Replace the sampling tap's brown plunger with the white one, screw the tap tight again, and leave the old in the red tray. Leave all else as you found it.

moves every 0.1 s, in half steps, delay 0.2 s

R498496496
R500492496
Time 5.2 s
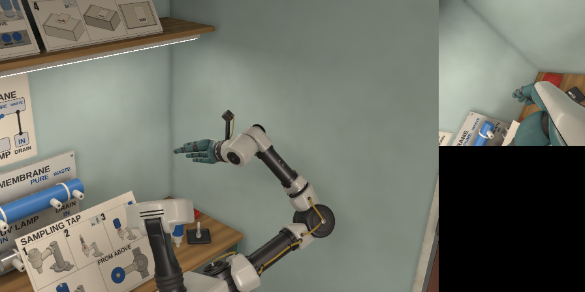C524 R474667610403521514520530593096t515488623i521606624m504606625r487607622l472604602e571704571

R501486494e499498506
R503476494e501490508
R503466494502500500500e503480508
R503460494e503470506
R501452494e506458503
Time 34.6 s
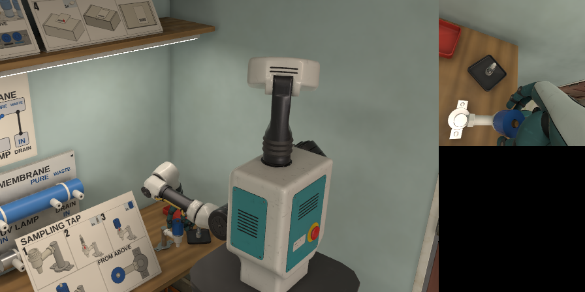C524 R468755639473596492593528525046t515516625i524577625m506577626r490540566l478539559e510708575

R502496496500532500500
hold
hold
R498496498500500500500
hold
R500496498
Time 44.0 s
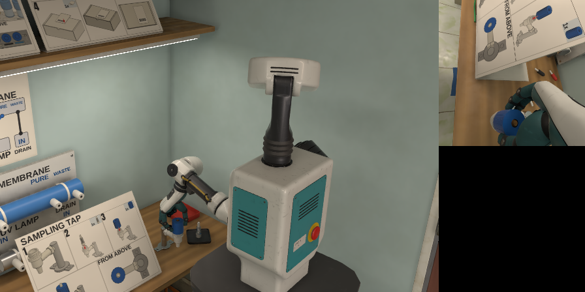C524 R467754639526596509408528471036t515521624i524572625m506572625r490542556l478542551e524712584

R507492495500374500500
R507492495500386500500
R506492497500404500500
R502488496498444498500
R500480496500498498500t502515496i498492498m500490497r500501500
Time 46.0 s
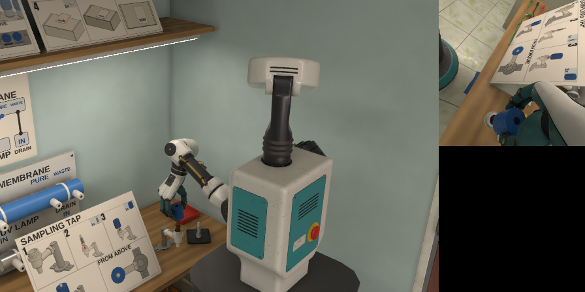C524 R467739639521596517424527441035t514522624i523572625m506572626r490543556l478542551e520706589

R527496511503594510500t501513498i499494499m500493498
R527498511503596510500t501515497i499493499m500492498
R527496511503594510500i499492498m500492497
R527498511503594508500
R529504509503594508500
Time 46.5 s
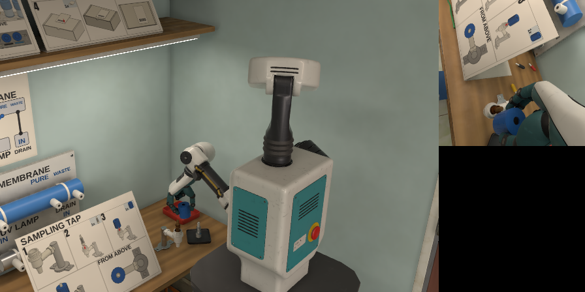C524 R474739642521598503403521508034t514523624i523572625m506572626r490543556l478542551e533715584

R529518509503594508500
R526554506503582508500
R518592506503564506500
R510620501502536502500
R504626498502514500500
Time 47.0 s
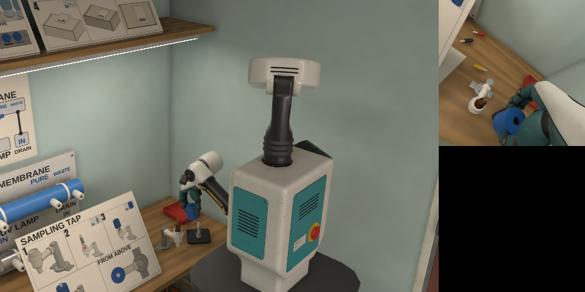C524 R480744645510599492437513576034t514522624i523571625m506572625r490543556l478542551e539722574

R500616496
R500600496
R498570498
R500546496
R500522496500500500500
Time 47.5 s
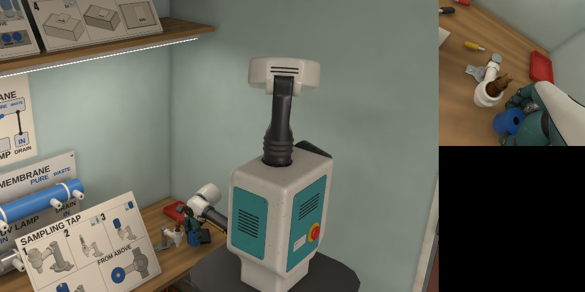C524 R482772645508599491450512586034t514522624i523571625m506572625r490543556l478542551e542725567

Rt501510498i499495499m500495499
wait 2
Rt501506499i500498499m500497499
Rt500501500i500499500m500499500
Rt500498500i500502500m500502500
R498494498t500496500i500504500m500504500
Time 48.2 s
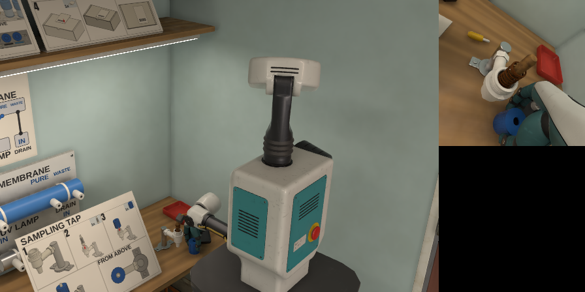C524 R482779645508599491450512586036t514521624i523572625m506572625r490543556l478542551e542725567

R498466498t500491500i500509500m500509500r500499502l500499501
R498434498r500500504l500500503
R500418500t501495500r500499504l500499504
R500426498m500501500l501497504
R500450498r500497504l501498504
Rr500498505l501499504
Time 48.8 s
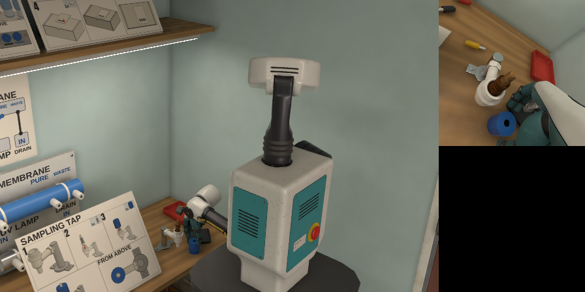C524 R482769645508599491450512586054t514512624i524581625m506581625r490543560l478541554e542725567

hold
hold
Ri500501501m500499500
Rt500495501i498508502m499488495
Rt500486501i495516501m499471479
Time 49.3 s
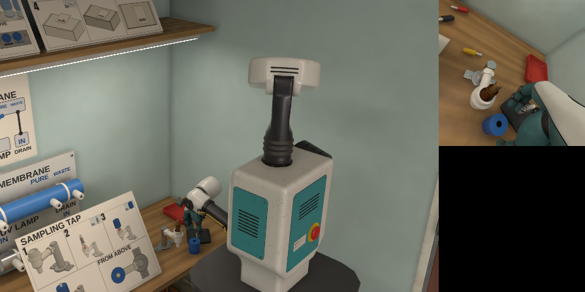C524 R482764645508599491450512586054t515512624i524581625m506581625r490540565l479539559e542725568

Rt500480499i494520498m500466461r500500501
Rt500482498i494515497m501477458
Rm501491476
Rm501498491
Rm500500495
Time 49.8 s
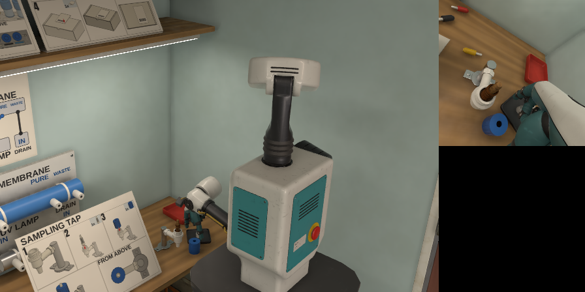C524 R482764645508599491450512586069t515490624i516605624m506544581r490540566l479539559e542725568

Rm500501496
R498478498501504506500t500516502i500489502
R498444496501512514500
R497410494502524526500t500513501i500487501
R493390489501532536500t500508499i500489499
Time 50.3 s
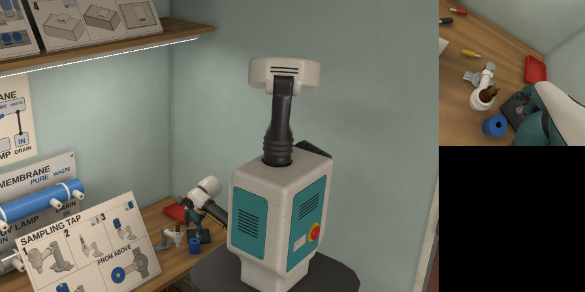C524 R482761645505599491451510587059t515497625i515599625m506544574r490540566l479539559e542725568

R480406480500540546500t500509499i500490499
R463442468501546552500t500511500i500489500
R453492468500542546500t500512500i500487500
R456530478501524528500t500510500i500488500
R467546491501510512500t500509500i500494500
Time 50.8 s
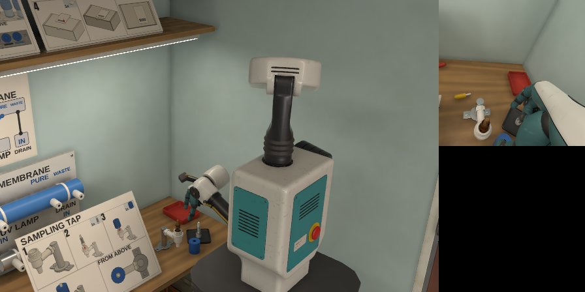C524 R475742641467594497481497598033t515514625i515581625m506544574r490540566l479539559e544726563

R476544496t500502500i500496500
R486528499t500502500i499497500
Rt500502500i500497500
R498500498t501508498i501492498m500500498r500500498l500501499
Rt500503499i500497499m500499500r500501500l501500500
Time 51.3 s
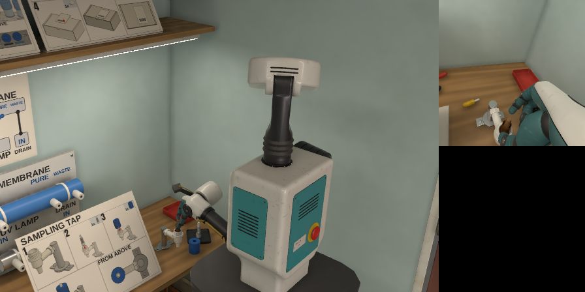C524 R468751639459591500488495599019t515523625i515570625m506544574r490540566l479539559e541727555

Rt500508498i500493498m500500499r500500498l500500499
Rt499499501i499502501m500500501r500500501l500500501
R500498498500498498500t499500501i499501501
Rt500500501i500500501
R500496498500498500500t500504501i500497501
Rt500504500
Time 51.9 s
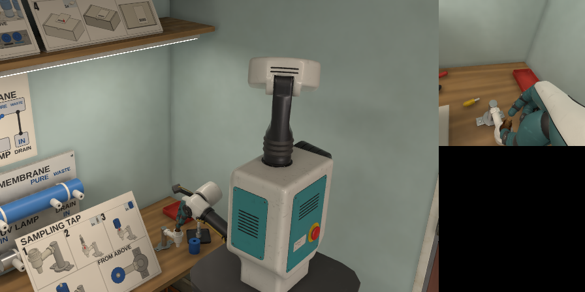C524 R468751639459591499488495599012t515528624i515566625m506543574r490540566l478539560e541727555

R500496498t500505500i500496500
Rt500505500i500494500
Rt500504500i501494500
Rt500505500i501494500
Rt500505500i501494500
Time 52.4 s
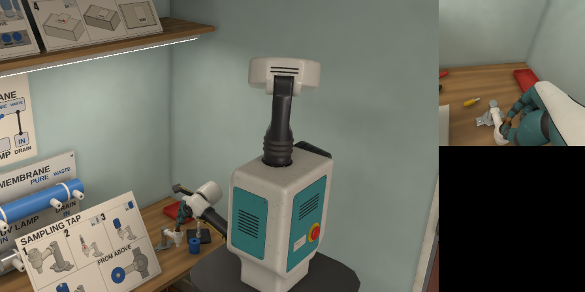C524 R468751639459591499487495599002t515535625i515560626m506543574r490540566l478539560e541727555

R500492498t500504498i500495498
R500472498500502500500t501509497i502490496m500500498r500500498l501500498
R500448500t502514494i503486493m500500497r500500497
R501436512500506500500t502515495i502487495m500500497r500500497l501500497
R505442533500510500500i502486495m500500497r500500497
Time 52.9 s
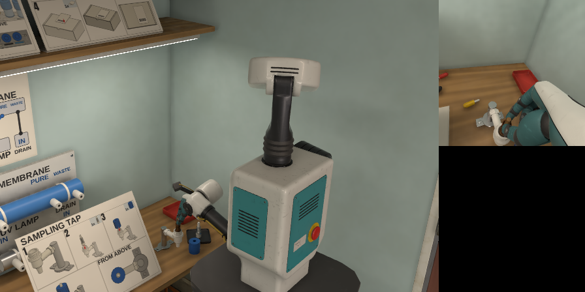C524 R469747639459591499488495599000t515536624i516556625m506543573r490540565l479539559e541727555

R510474567500520498500m500500497r500500497l501500498
R517508598500528498500m500500497r500500497l500500498
R520530614500534500500
R522532616502536500500m500500497r500501497l500500498
R522530614502536500500
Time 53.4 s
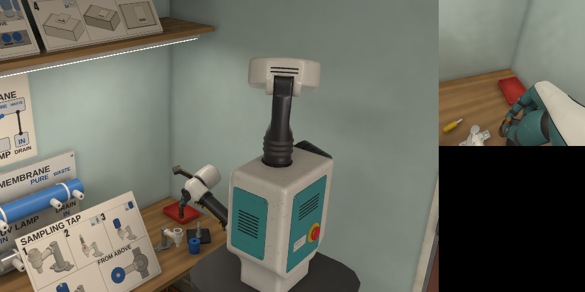C524 R471741655460591505503496600000t515537624i517556626m506544568r490540561l479539555e539724567

R520528610502534500500m500500497r500501497l500501498
R518524592502528500500
R512518567502522500500t503514495m500501498r500501498l500501498
R507508537
hold
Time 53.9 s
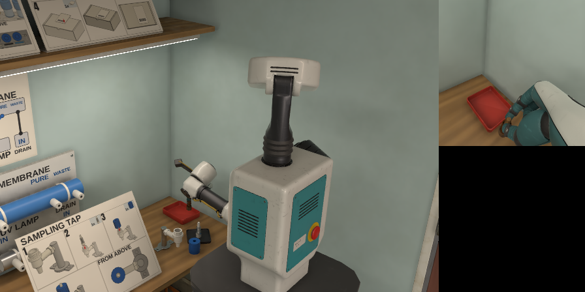C524 R476750683463591516530496595000t515537624i517556626m506544564r490541557l478540552e535716584

Rm500501499r499502499l500501499
R501496494500502500500
hold
hold
R500496498 B503500500
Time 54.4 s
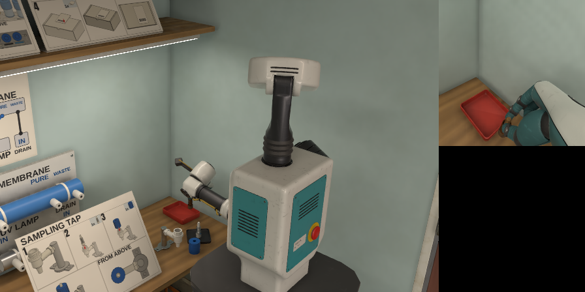C524 R477750686463591518534495594000t515537624i517556626m506545563r490543555l478542551e533714587

B511500500
B521500500
B526500500
B522500500
B512500500
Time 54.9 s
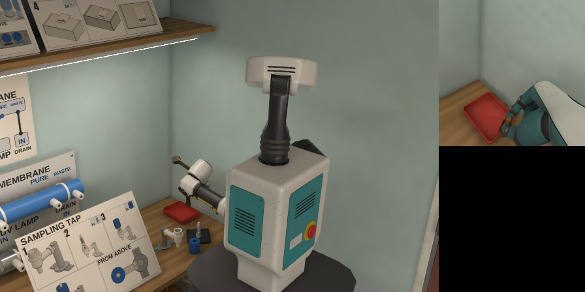C524 R474750689463591518534495594000t515537624i517556626m506545563r490543555l478542550e529713590

Rt504514495
hold
hold
hold
hold
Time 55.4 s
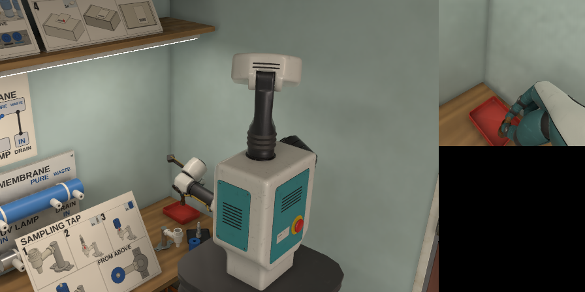C524 R470750692463591518534495594000t516537624i517556626m506545563r490543555l478542550e526714593

hold
hold
hold
hold
hold
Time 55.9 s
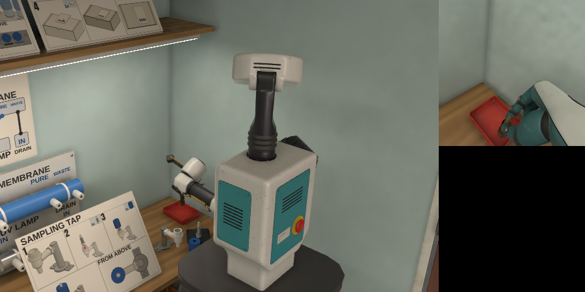C524 R469751693464591518534495594000t516537624i517556626m506545563r490543555l478542550e525713594

R498524518
R497554536
R499578534
R500580518
R502566502
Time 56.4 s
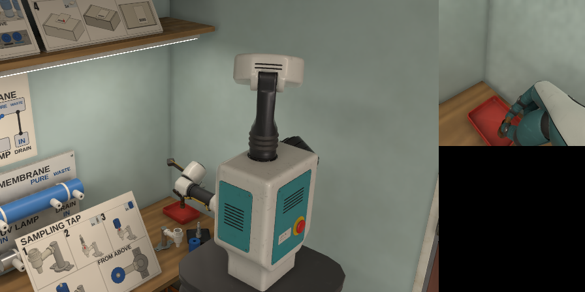C524 R469758697464591518534496594000t517537624i517556626m506545563r490543555l478542550e523711596

R500542496
R501520494
R500504496
hold
hold
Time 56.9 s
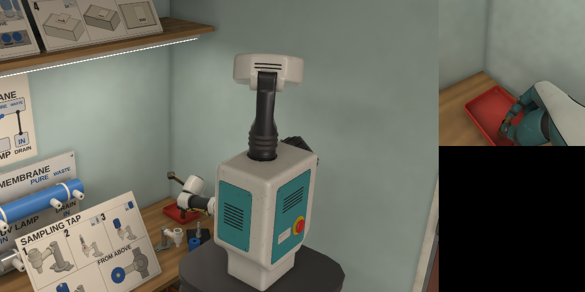C524 R469771698463591518534495594000t517537624i517556626m506545563r490543555l478542550e518706599

Rt501507498i500493498
Rt499500500i500499500
Rt500498500i500502500
R502492498t500496500i500504500
R506470497t500492500i499508500m500500502r500499502l500499501
R511444491t499493500i498507500m500498507r501496504l501498505
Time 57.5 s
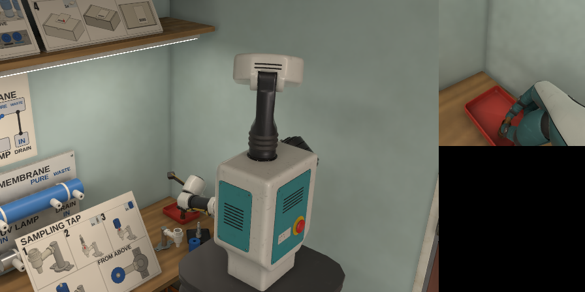C524 R469771698463591518534495594001t516535624i517558626m506545563r490543555l478542550e518706600

R521438472t499496500m500499504r500499505l501499504
R532446453m500499506r500499503l501498504
R545466428500500498500m500500505r500501504l500499504
R555482409i500499499m500500505r500500504l500499504
R560496395498498498500l500501503
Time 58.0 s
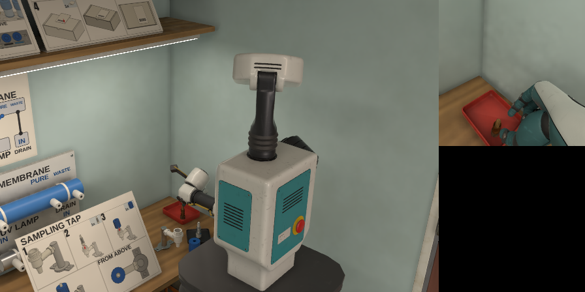C524 R473761694463591518535495594012t515528624i515566626m507544568r490541560l478540555e527714594

R560498393498498498500m500500502r500500502l501500502
R553498406
R541500425498500498500r500499501
R524498456r500499501
R510500481
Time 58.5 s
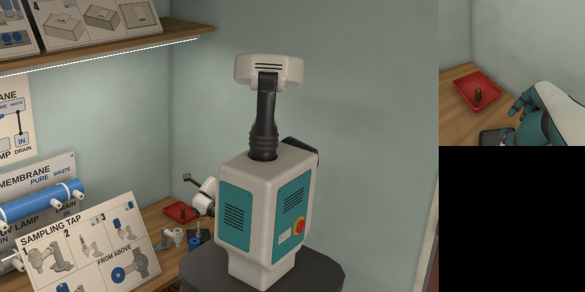C524 R487758670465592518534495594011t515528624i515565625m507544574r490541565l479539560e547726576

R500498496500500498500
hold
hold
hold
hold
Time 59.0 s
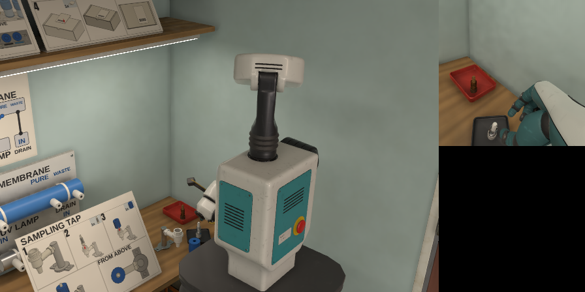C524 R490759664466592517534495594011t515528624i515565625m507544574r490540566l479539560e550727571

R498498498
hold
R498498498
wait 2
R492516503t500501500
R483534509t500506499i500496499m500500499r500500499l500500499
R481544510t500502500i500498500m499500500r500500501
R483540509t500504499i500497499r500501500
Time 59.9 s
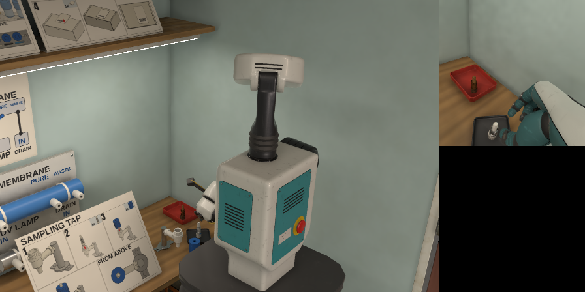C524 R490760665466592517534495594011t515528624i515565625m507544574r490540566l479539560e550727571

R486532505t500499501i500500501m500500501r500500501
R488524503t500504499i500498499m501500500r500500499
R494512501t500509498i501492498m500500497r500500497l500501498
Rt500498500i500501500m499500500r500500501l500500501
Rm500500501r500500501
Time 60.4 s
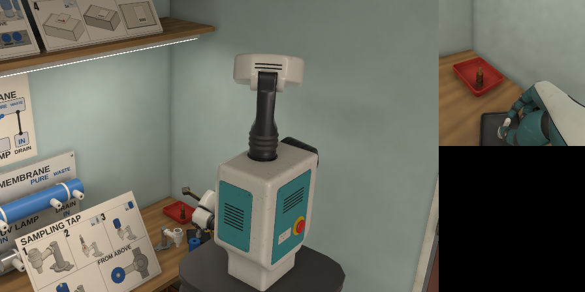C524 R486770667466592517534495594006t515532624i515562625m506543574r490540566l479539559e545727572

Rt499493502i499505502m500500502
Rt499497501i499502501
R500496498500498500500t500505500i500496500
Rt500508500i500494500
R500496500500498502500i501495500
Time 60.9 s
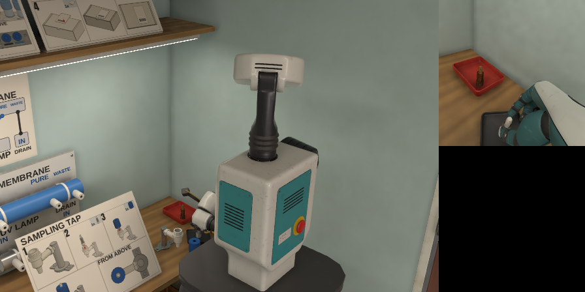C524 R486770667466592517534495594009t515530625i515564626m506543574r490540566l478539560e544727572

Rt500506500i501495500
R500496498500500500500i500499500
Rt501506498i501494498m500500499l500500499
Rt501511496i502488496m500500497r500500497l501500497
Rt502514494i503484494
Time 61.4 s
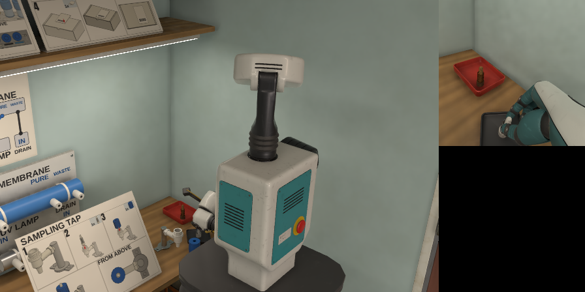C524 R486770667465592517533495594000t515537625i516559626m506543574r490540566l478539560e545727573

R498480498m500500497r500500497l501501497
R496448498t501515494i502485494m500500497r500500497l501501497
R479418492500490500500t501515495m500500497r500500497
R450406479500474500500m500500497r500500497l500500498
R423406467500460500500
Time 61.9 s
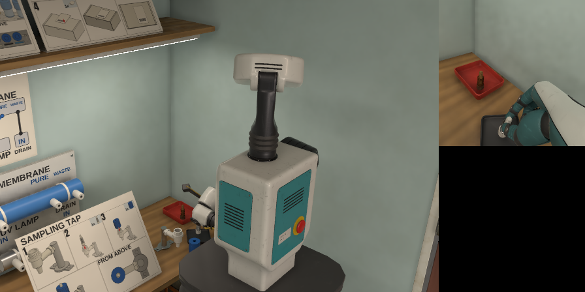C524 R485764667465592517533495594000t515538624i517557625m506544570r490540561l479540555e545727573

R407412461500452500500i502486495m500500497r500501497l500500498
R409422464500452500500
R423436469500458500500t502515495m500500497l500501498
R450458479500472500500m500500497r499501498
R477476490
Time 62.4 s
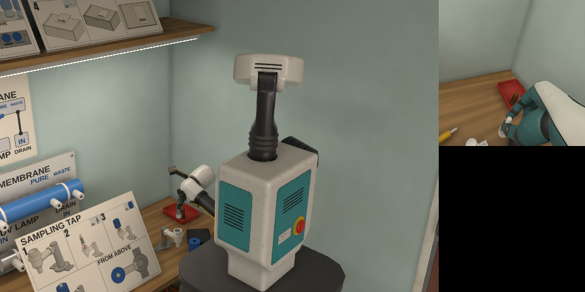C524 R465743659462592504498495600000t515538624i516557626m506544566r491541558l479540552e535725573

hold
R500496496m500501499r500502499l500501499
hold
hold
hold
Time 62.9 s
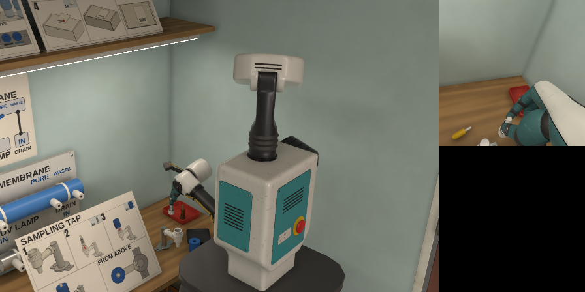C524 R461739657461592500489495599000t515538624i516557626m506545563r490543556l478541551e531724574

B496500500
B484501500
B470502500
B462503500
B466502500
B479501500
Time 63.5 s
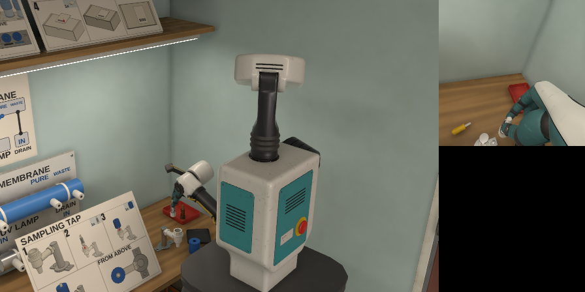C524 R464740654462592500489496599000t515538624i516557626m506545563r490543555l478542551e536724570

hold
hold
hold
hold
hold
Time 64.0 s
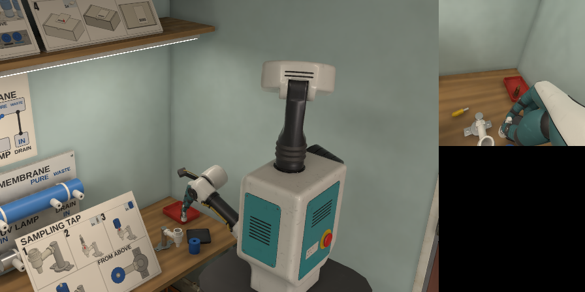C524 R472739646461592500489495599000t515538624i516557626m506545563r490543555l478542551e542724564

hold
hold
hold
hold
hold
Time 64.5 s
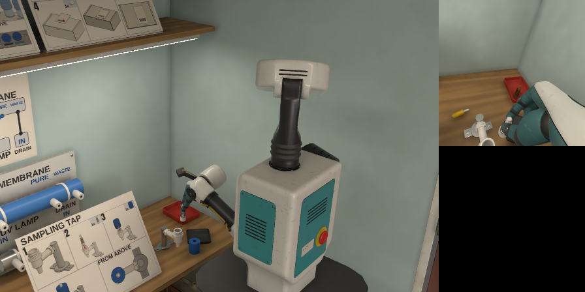C524 R473739646461592500489495599000t515538624i516557626m506545563r490543555l478542551e542724563

R488500479
R480502458498500500500
R478508456
R486514473
R493520487
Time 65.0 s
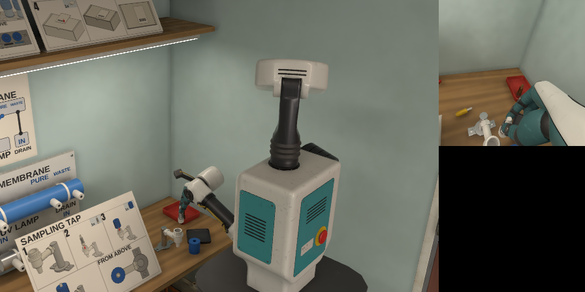C524 R470740643461592500489496599000t515538624i516557626m506545563r490543555l478542551e540724560

R498524496
R500524498
R500524498500500500500
R500526498
R500528498
